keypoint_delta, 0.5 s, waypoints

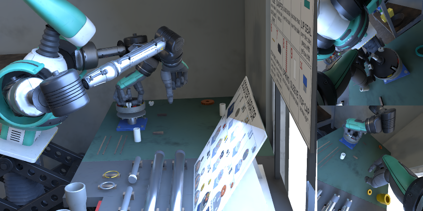R 5 452 1412, 0 100 -1, 8 1 100, 8, tips 15 30 124, 15 63 126, 7 44 74, -10 40 66, -22 39 60. L -141 538 1601, -4 100 -4, 100 3 -4, 8, tips 18 -31 106, 18 -62 108, 6 -45 63, -10 -42 56, -22 -41 51. Base. Camera 626, -2 32 95, 100 7 0

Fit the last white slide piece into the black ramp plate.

R500500500501500504500500495t500499500i500500500m500500500r500500500l500500500 L500498500505501499496501500t500502499i500498500m500500500r500500500l500500500 B500500500
